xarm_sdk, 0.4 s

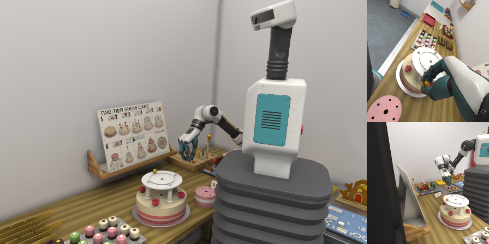R 343 -185 227, -9 11 -99, 48 88 6, 9, tips 15 34 125, 24 56 126, 6 59 125, -10 43 56, -22 42 51. Base. Camera -48 919 691, 35 -90 -25, -93 -37 4
arm.set_servo_cartesian([343.3, -185.0, 227.2, 176.7, -7.6, 151.7])
arm.set_gripper_position(81)
arm.move_thumb(14.9, 33.6, 124.8)
arm.move_index(24.2, 55.8, 126.3)
arm.move_middle(6.3, 59.5, 124.9)
arm.move_ring(-9.9, 43.1, 56.2)
arm.move_little(-21.7, 41.7, 51.0)
base.move(0.0, 0.0, 0.0)

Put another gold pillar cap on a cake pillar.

arm.set_servo_cartesian([334.7, -164.1, 223.3, 175.3, -7.0, 157.6])
arm.set_gripper_position(0)
arm.move_thumb(16.8, 44.8, 121.8)
arm.move_index(22.5, 48.8, 124.0)
arm.move_middle(6.2, 55.4, 123.0)
arm.move_ring(-10.2, 42.5, 56.5)
arm.move_little(-21.2, 41.3, 51.3)
